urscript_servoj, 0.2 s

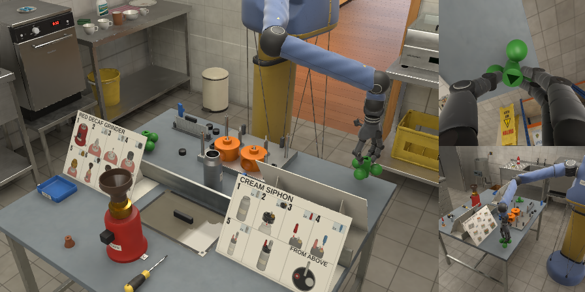R joints 69 51 -84 81 -74 -12 38, 814 -458 140, 4 2 -100, 20 98 3, 32, tips 0 -29 176, 15 26 178, -15 25 178. Torso joints 934. Base. Camera 1579 -1927 1192, -64 55 -54, 65 76 -1
servoj([1.1962, 0.8969, -1.4632, 1.4060, -1.2973, -0.2015, 0.6657])
rq_move(202)
set_thumb([0.000, -0.029, 0.176])
set_index([0.015, 0.026, 0.178])
set_middle([-0.015, 0.025, 0.178])
set_torso([0.934])
set_base([0.000, 0.000, 0.0000])

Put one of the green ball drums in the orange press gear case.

servoj([1.1965, 1.0235, -1.4284, 1.5729, -1.2845, -0.1834, 0.8133])
rq_move(226)
set_thumb([0.000, -0.007, 0.168])
set_index([0.015, 0.010, 0.173])
set_middle([-0.015, 0.007, 0.172])
set_base([0.000, 0.000, 0.0007])
